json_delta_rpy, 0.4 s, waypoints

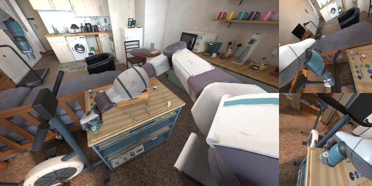R 606 -90 61, 0 0 -100, 74 67 0, 19, tips 22 38 153, 34 77 155, 9 77 155. L 832 -41 491, 0 0 -100, -100 0 0, 119, tips 22 14 152, 30 -130 154, 6 -130 154. Camera 179 -62 621, 52 -56 -64, -73 -68 0

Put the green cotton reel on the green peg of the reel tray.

{"right": {"position": {"x": 63.1, "y": -55.6, "z": 20.6}, "rotation": {"roll": 0.0, "pitch": -0.1, "yaw": -9.1}, "grip": 0.03, "thumb": {"thumb_x": 0.5, "thumb_y": 6.6, "thumb_z": -1.5}, "index": {"index_x": -0.1, "index_y": -3.3, "index_z": -1.1}, "middle": {"middle_x": 0.0, "middle_y": -4.1, "middle_z": -1.0}}, "left": {"position": {"x": -0.3, "y": 0.0, "z": 0.0}}}
